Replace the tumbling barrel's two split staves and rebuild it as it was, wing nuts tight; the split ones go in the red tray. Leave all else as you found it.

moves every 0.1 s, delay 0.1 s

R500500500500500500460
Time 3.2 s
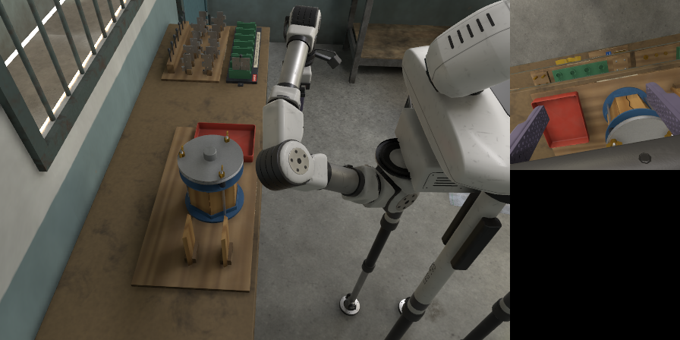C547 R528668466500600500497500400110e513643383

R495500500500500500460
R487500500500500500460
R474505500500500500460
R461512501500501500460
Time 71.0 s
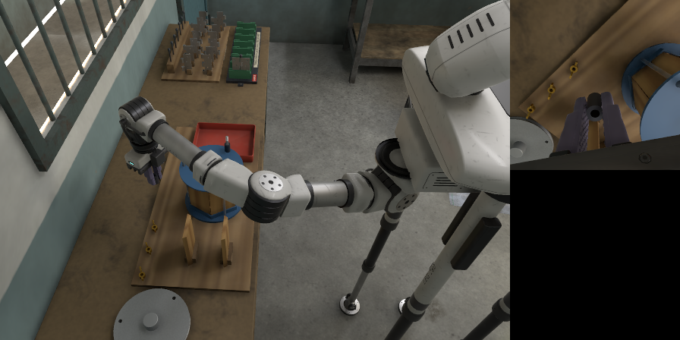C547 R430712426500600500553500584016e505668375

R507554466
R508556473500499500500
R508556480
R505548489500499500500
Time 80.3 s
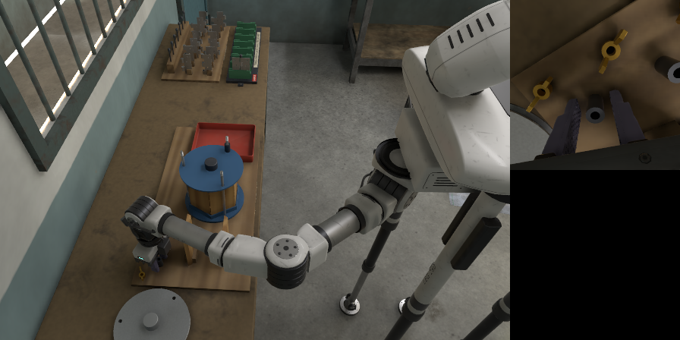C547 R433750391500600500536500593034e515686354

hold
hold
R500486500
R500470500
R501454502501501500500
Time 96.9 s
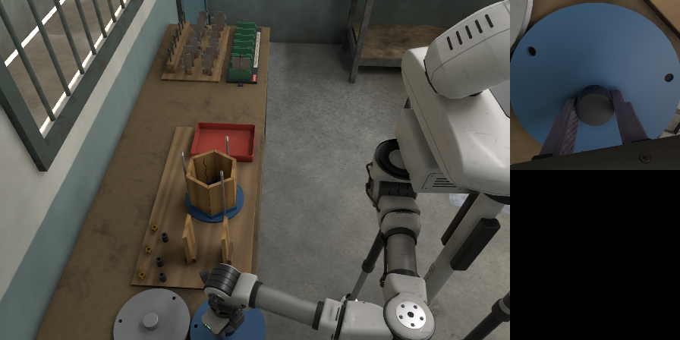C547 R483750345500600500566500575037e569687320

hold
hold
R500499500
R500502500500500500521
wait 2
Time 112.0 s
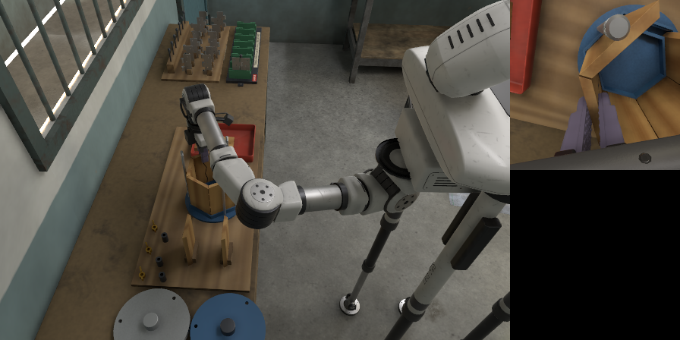C547 R461720464500600500544500410009e501675384

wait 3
R500495500
R500489500
R500486500
R500487501
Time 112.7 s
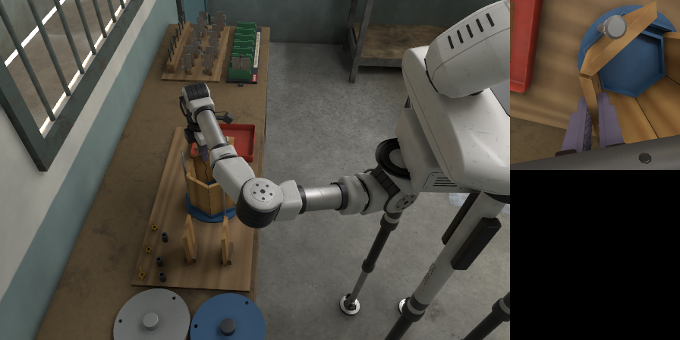C547 R461717464500600500544500410009e501673384

R497488508
R493489517
R488488527500498501500
R486487535501495504500
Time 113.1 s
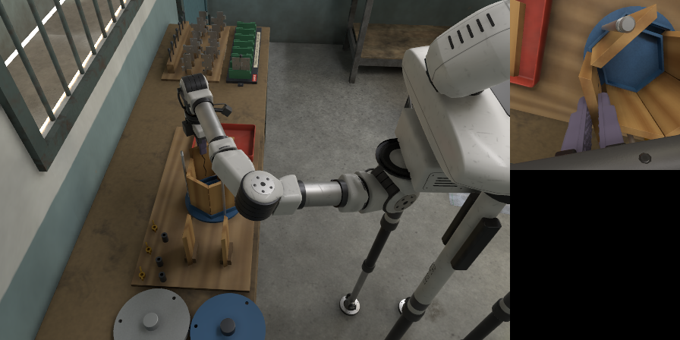C547 R459713469500600500544500410009e500670392

R489486545502485512500
R495486552505475520500
R504490553509467526500e502485523
R512495550514463529500e503486519
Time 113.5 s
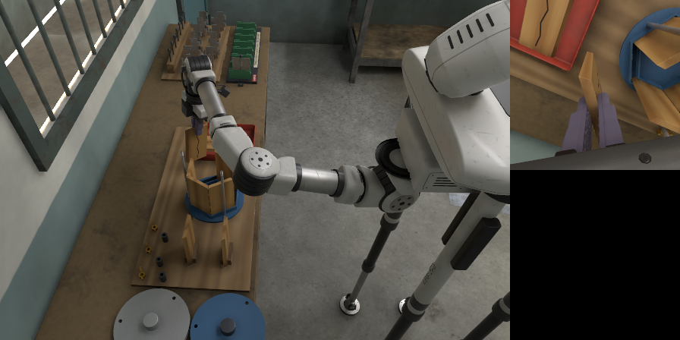C547 R455707488480598502564515425009e500664404

R520501546519462530500e503489518
R527505542522465529500e502493523
R530512536521473524500
R529517529518480518500
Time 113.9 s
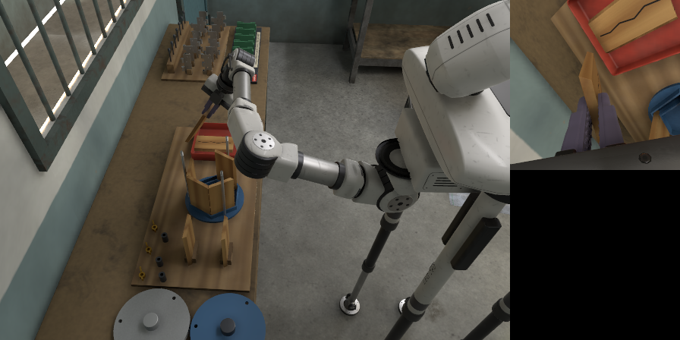C547 R464708506441580505576558473009e500661414

R522520519512488511500
R514519511506494505500
R506512504
hold
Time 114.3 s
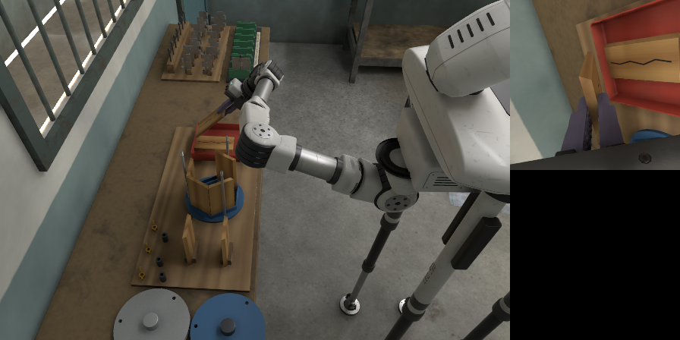C547 R472716513429571506570571494009e500665421

hold
hold
R499512499500499500500
R499524499
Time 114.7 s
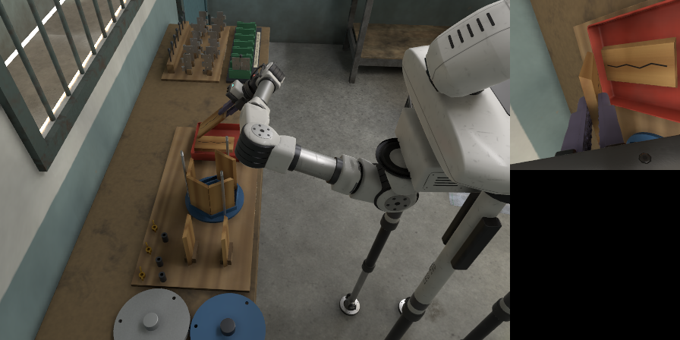C547 R472718513430571506570571494009e500665421

R500526500500499500500
R500519500500499501540
R500511500500499500540
R500504500500500500540
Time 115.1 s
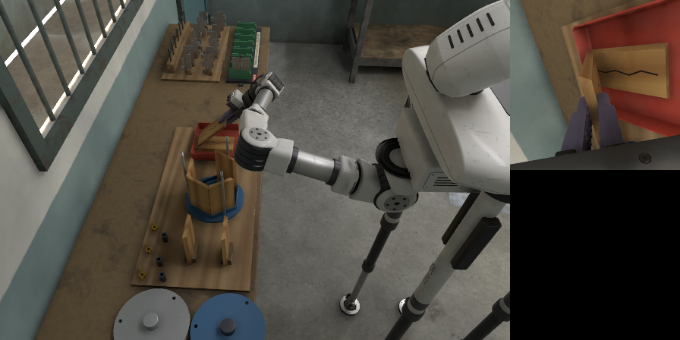C547 R472727513429571505570571495009e499669422

R500500500500500500540
R500499500500500500540
R500500500500500500537
hold
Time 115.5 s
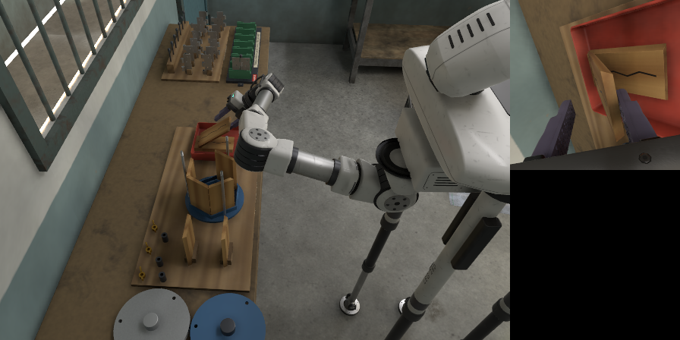C547 R472727513429571505571571495059e499669422

hold
hold
hold
R506507499
R512515499
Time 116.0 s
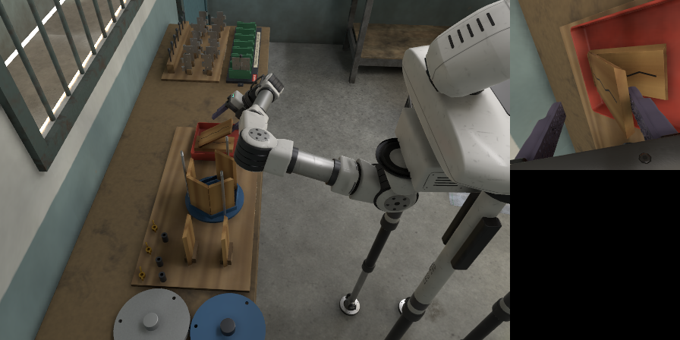C547 R472727513429571505570571495070e499670422

R513521500
R510522500
R507521499
R506517499
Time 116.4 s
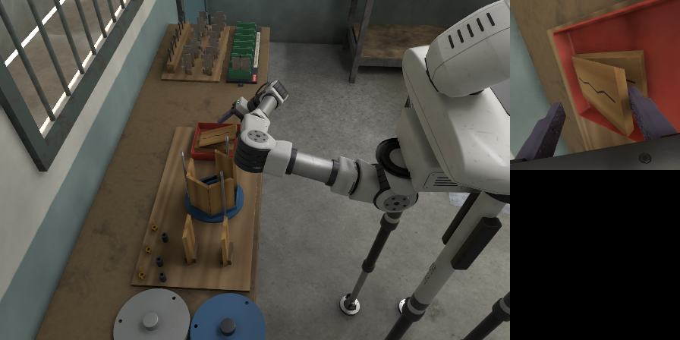C547 R477735512429571505570571495070e498674424

R508510500
R510504500
R511500499
R511498499
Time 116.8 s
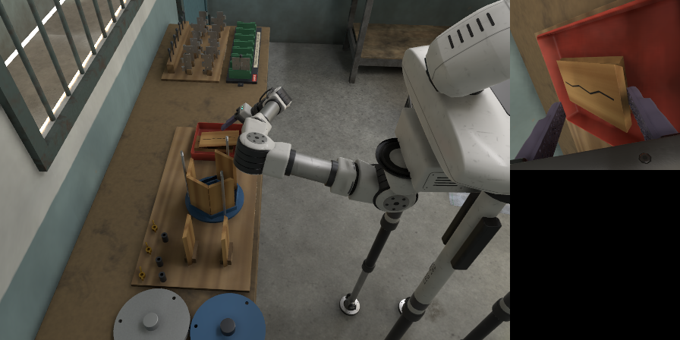C547 R480739512429571505570571495070e498675425

R508490500
R505482500
R503477499
R503477499
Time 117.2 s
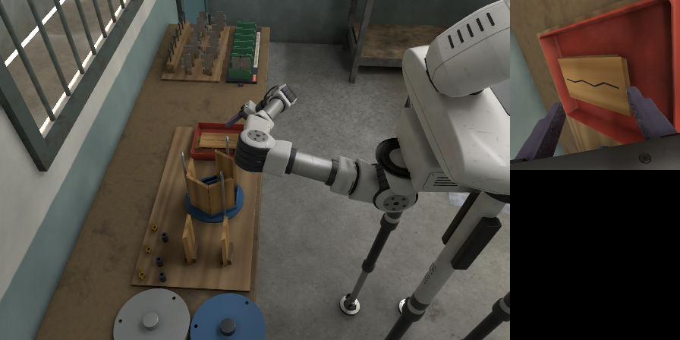C547 R483734512429571505571571495070e499672425

R502485500
hold
hold
hold
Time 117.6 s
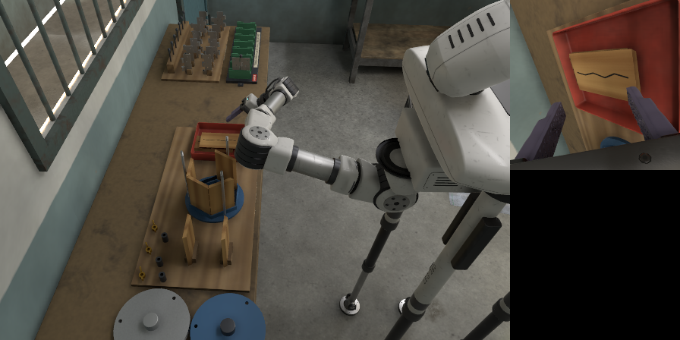C547 R484729512429571505571571495070e499670424

R499487500500500500460
R498472498500500499500
R495456493500500498500
R492447487500500496500
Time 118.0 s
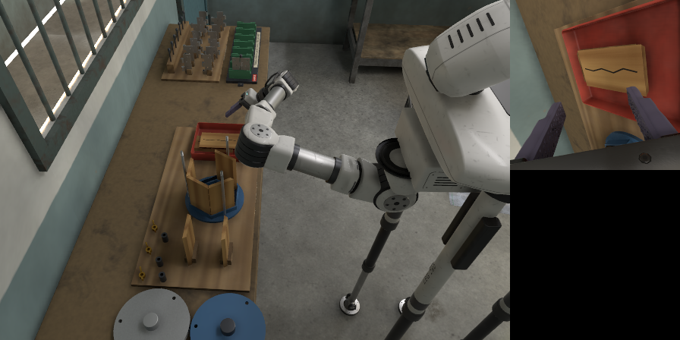C547 R483719511430572505571570495070e500664421

R486445478500500493500
R481449469499500491500e504483463
R476458460499500490500e503491457
R474467453499500489500e504496454
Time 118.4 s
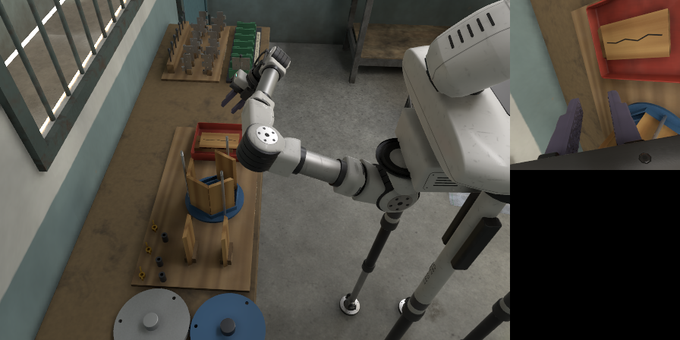C547 R476698499439579505579561494030e502657406

R474477447499500488500e505500452
R475485443499500486500e506505453
R476493440499499485500e506510455
R478499439499499485500e507512458
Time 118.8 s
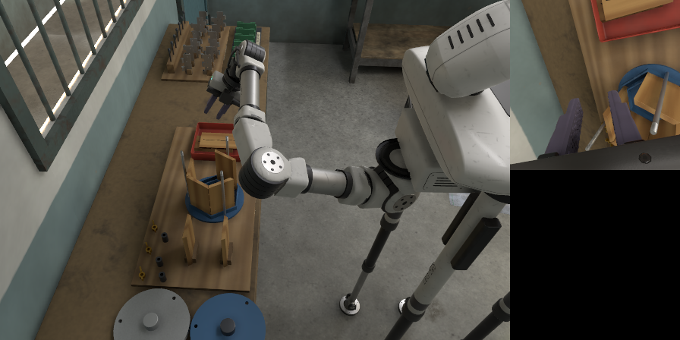C547 R465690476455589504589545494030e504659387

R481503438499500486500e509513459
R484507437499500486500e510513463
R486511437498500485500e515505464
R488514437498500486500e517501466
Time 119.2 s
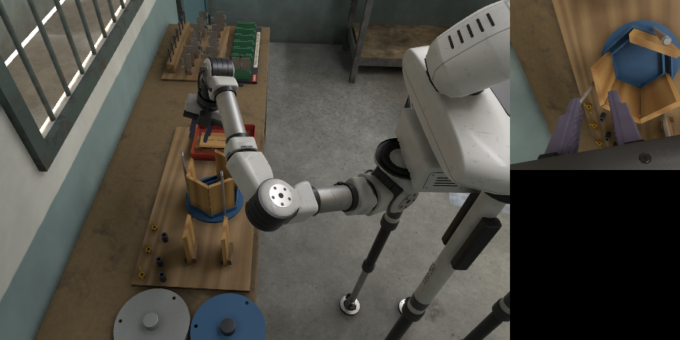C547 R458693450475597502597525493030e509663370

R490516437499499487500e517504468
R492518438499499488500e519500470
R494521438499500489500e519501472
R496522439499500491500
